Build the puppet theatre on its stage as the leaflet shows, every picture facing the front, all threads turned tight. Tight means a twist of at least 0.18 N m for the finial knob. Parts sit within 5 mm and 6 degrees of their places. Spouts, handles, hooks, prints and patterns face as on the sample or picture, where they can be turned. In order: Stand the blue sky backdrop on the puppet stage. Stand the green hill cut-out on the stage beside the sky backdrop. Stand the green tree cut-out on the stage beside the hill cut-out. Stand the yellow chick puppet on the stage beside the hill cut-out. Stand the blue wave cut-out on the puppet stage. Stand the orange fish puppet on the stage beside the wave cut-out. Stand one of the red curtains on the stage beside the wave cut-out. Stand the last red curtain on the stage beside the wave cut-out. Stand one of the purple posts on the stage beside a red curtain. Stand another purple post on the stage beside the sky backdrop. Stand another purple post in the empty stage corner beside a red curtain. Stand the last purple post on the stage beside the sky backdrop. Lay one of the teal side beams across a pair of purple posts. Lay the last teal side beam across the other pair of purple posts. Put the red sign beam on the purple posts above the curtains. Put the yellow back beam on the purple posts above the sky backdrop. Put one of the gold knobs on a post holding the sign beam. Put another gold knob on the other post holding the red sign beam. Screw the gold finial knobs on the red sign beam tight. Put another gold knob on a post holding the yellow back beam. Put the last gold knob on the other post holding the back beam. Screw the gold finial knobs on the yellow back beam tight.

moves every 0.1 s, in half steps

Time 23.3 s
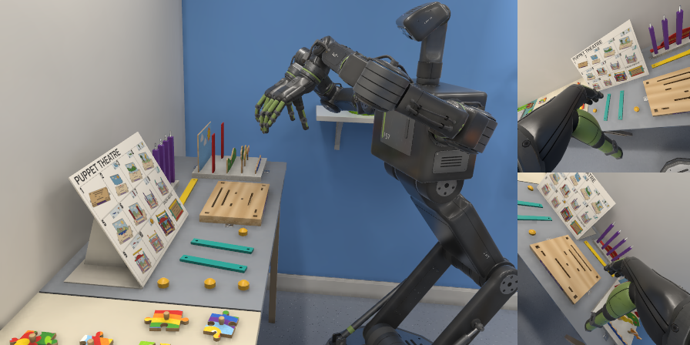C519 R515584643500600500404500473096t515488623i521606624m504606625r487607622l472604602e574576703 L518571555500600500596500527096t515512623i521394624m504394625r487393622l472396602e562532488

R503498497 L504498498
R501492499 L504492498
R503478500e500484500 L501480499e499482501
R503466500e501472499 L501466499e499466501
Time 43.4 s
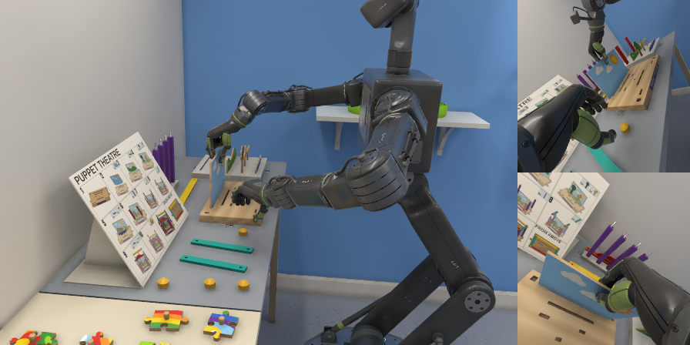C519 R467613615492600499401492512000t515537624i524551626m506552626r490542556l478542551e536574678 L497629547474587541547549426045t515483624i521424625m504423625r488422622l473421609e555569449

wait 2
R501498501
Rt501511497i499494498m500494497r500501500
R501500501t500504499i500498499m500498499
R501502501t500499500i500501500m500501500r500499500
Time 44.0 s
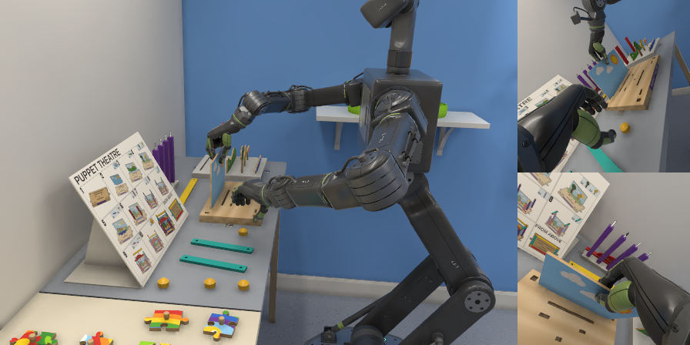C519 R467614615492600499401492512001t515536624i524552626m506552626r490542556l478542551e536575679 L497629547474587541547549426045t515483624i521424625m504423625r488422622l473421609e555569449

R501502501t500497500i499504500m500503500r500499500
R503498500t500495500i500505500m500505500
R503482503t500490499i500515500m500512499r500500503l500498504
R503464505t500495500i500510500m500510500r500499504l500499503
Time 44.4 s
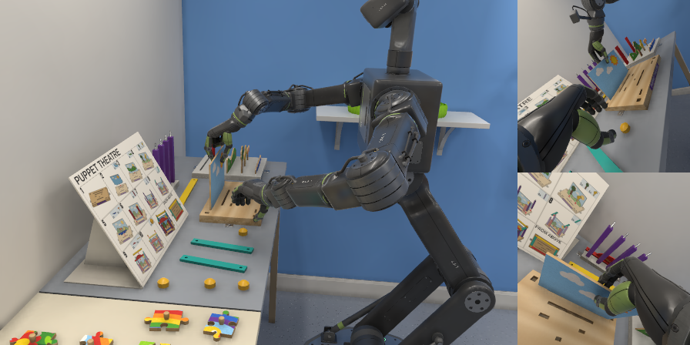C519 R467612615492600499401492512018t515528624i524562626m506561625r490541558l478541553e536574678 L497629547474587541547549426045t515483624i521424625m504423625r488422622l473421609e555569449

R504456522t500499500m500506500r500499507l501498505
R507456546l501499503e519470533
R508464579500498497500r500499503l500500502
R511474603r500500502l500500502
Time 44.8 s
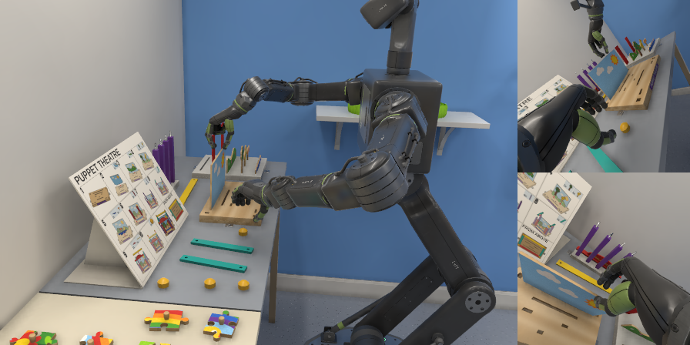C519 R468604628493600499401493512020t515529624i523565626m506564625r490540563l478540556e541569685 L498629547474587541547549426045t515483624i521424625m504423625r488422622l473421609e555569449

R511480614500500497500r500500502
R511482614
R510484613500500497500r500500502l500500502
R510490613e565482541
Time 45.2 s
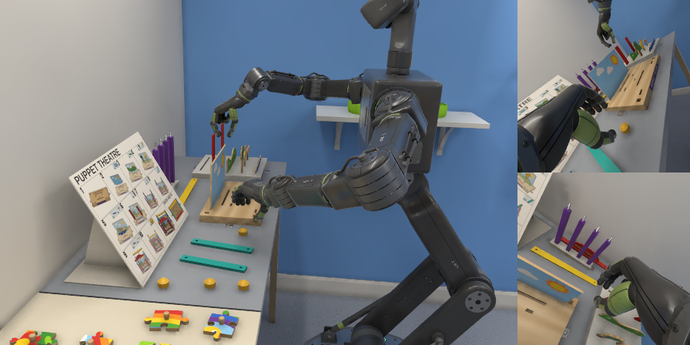C519 R470601653495600499401496512020t515529624i523565626m506564625r490540566l478539559e555566697 L498629547474587541547549426045t515483624i521424625m504423625r488422622l473421609e555569449

R510504610501498499500
R510518610501498499500l501500501
R510534607500500497500
R509544601
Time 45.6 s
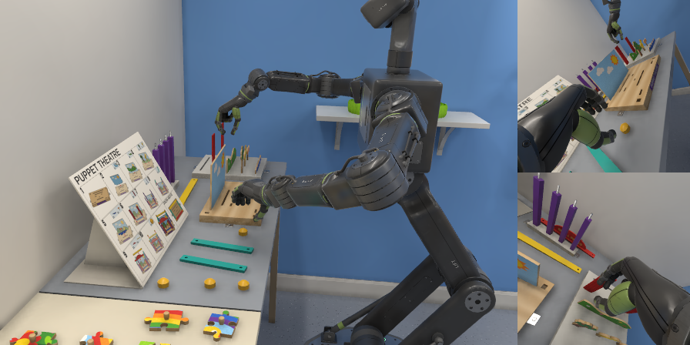C519 R472606678497600499401497511020t515529624i523565626m506564625r490540566l479539560e568564704 L497629547474587541547549426045t515483624i521424625m504423625r488422622l473421609e554569449

R509550599501500499500
R509552599501500499500
R509552599501500499500
R509552596501500499500
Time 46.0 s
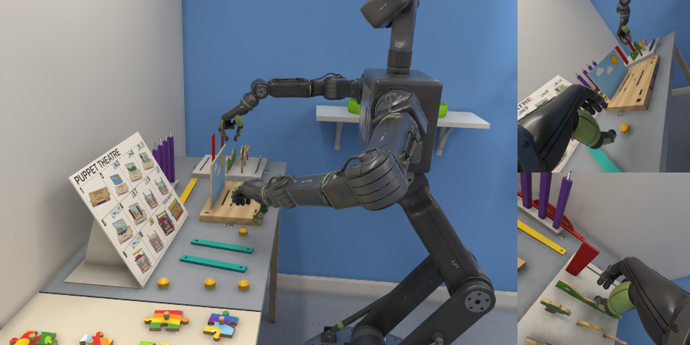C519 R474619700499600500401499511020t515529624i523565626m506564625r490540566l479539560e574566706 L497629547474587541547549426045t515483624i521424625m504423625r488422622l473421609e554569449

R507552586501500499500
R504552571501500499500e493510496
R504552541e490508496
R504550514
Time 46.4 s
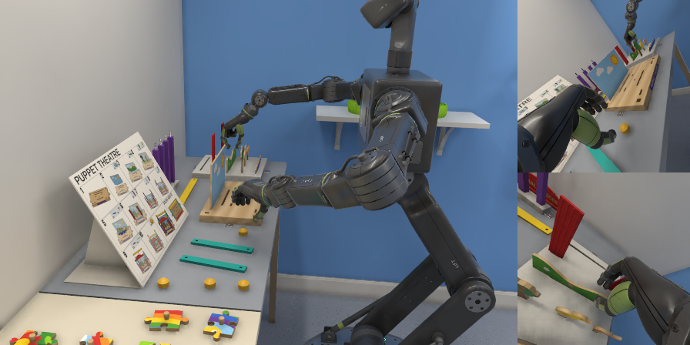C519 R475631713500600500401500510020t515529624i523565626m506564625r490540566l479539560e573568705 L497629548474587541547549426045t515483624i521424625m504423625r488422622l473421609e554569449

R503542500
R501532499
R501516499
hold
